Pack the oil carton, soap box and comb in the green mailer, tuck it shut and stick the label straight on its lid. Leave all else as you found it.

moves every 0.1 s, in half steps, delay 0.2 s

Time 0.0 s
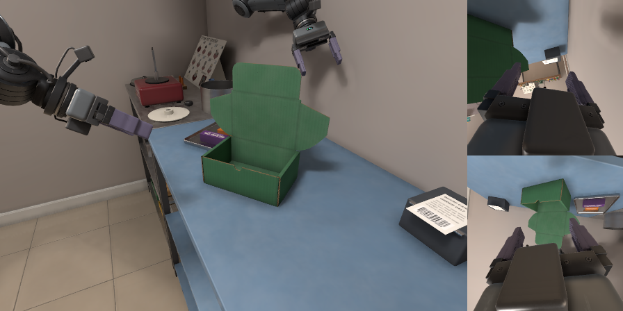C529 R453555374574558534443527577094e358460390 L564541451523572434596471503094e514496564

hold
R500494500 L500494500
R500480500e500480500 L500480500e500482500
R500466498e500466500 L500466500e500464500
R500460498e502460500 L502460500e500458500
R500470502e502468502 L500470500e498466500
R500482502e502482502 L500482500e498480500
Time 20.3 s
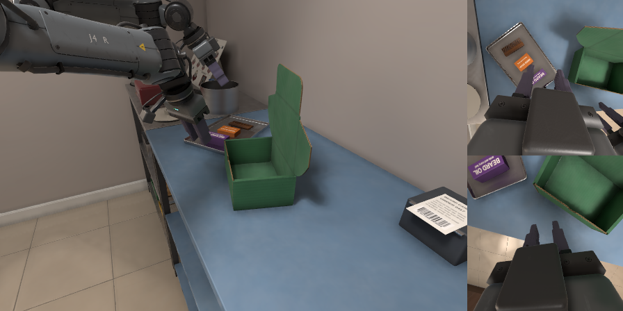C529 R479576405524593529576500435030e437502308 L492552459551585513519503402044e374499451

R501494466500510498500 L510526527500516506500
R503490440500516498500 L513546545501528510500
R504484419500522496500 L517562559501536512500
R507480403500528496500 L519572571501542514500
R506480395502530496500 L522578579501548516500
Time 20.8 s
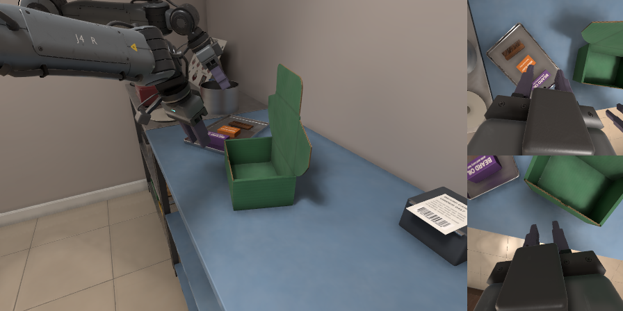C529 R479574396528592526569499428034e433502297 L494559466548588506504505400059e383503450

R508478391502532494500e477472409 L522580583501550516500
R507478387500532494500e479466413 L522580583501548516500
R508478389500530496500e476464420 L520578579503546516500
R506480391500530496500 L518574575503544516500
R508478391500532494500 L511558561501534514500
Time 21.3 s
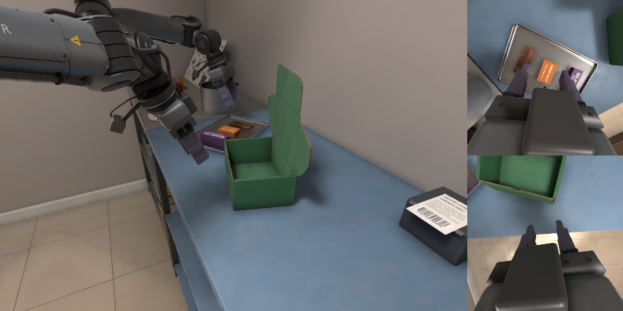C529 R481567366539591517545497411044e426494273 L501581488533594488459503409064e409501474

R506478389500532494500 L505538544501522510500
R503478387500532496500 L500522520502512506500
R505478385500532496500 L498510506502504502500
R505478385500530494500e473444442
R505478387500532494500e476440444
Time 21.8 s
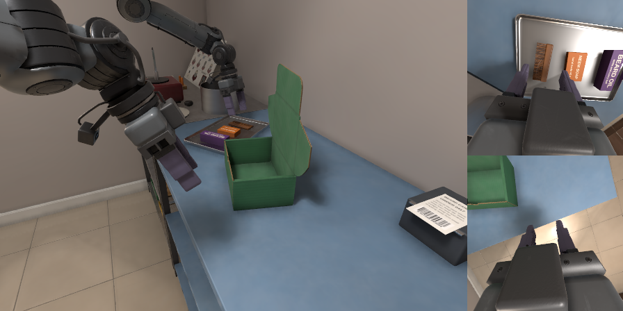C529 R483561335546589504516496401044e416482255 L504592500522596483438500421064e426495482

R505478387500532494500e474440452
R503478387500532496500e475438456
R504478389502530496500
R504480395500528496500
R502484422500522496500
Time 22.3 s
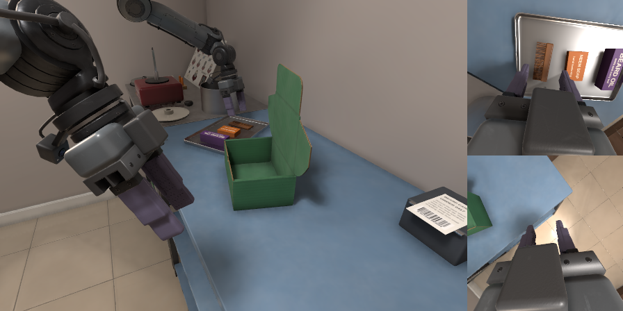C529 R484554300549586489483497401044e409465242 L503593500522596483438500421064e426495482

R502488450500514498500
R500494474500508498500
hold
hold
hold
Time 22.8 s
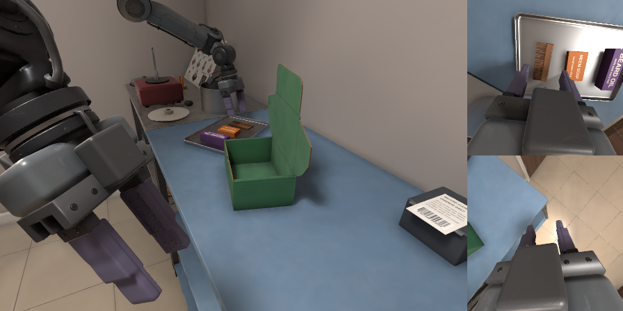C529 R484552287550585482471497404044e407457238 L503593500522596483438500421064e426495482

R502500500 L502508500
L506520500
L510534499
L512544497500498500500
L512542497
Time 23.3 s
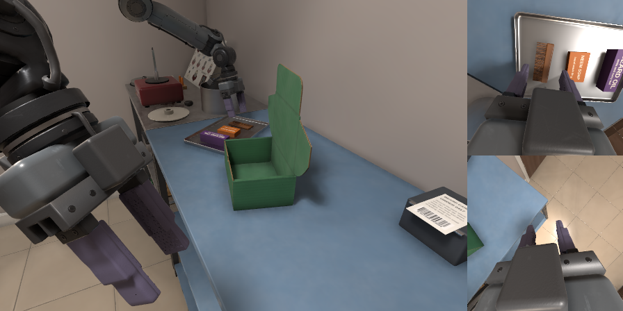C529 R484552288550585482471497404044e407457238 L504596500522596483438500421064e430494482

L508532497500500500474
L504520498
L502512498
hold
hold
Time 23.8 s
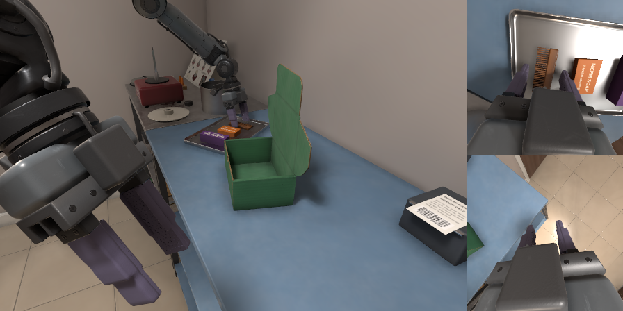C529 R484552288550585482471497404044e407457238 L506605499522596483439500421064e439492480

L500500500
hold
hold
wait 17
L500490500
L498476500
